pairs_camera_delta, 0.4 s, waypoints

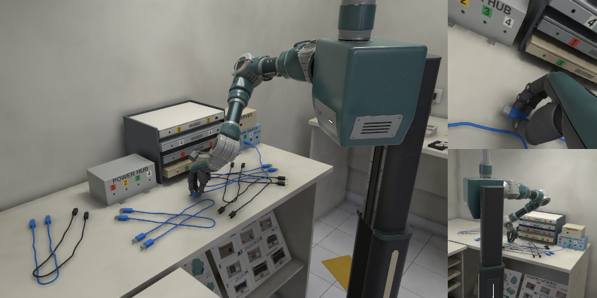R -93 150 1241, -14 95 29, -56 -32 77, 9, tips 15 36 123, 24 60 125, 4 59 124, -10 40 59, -21 40 54. Base. Camera 639, -1 -92 -38

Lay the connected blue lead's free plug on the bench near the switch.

position x=+59 y=-68 z=+22 rotation rx=+0.1 ry=+13.0 rz=+5.3 grip=-9 thumb thumb_x=+3 thumb_y=+28 thumb_z=-13 index index_x=-3 index_y=-14 index_z=-5 middle middle_x=+1 middle_y=-14 middle_z=-7 ring ring_x=+0 ring_y=+1 ring_z=-3 little little_x=+0 little_y=+2 little_z=-3
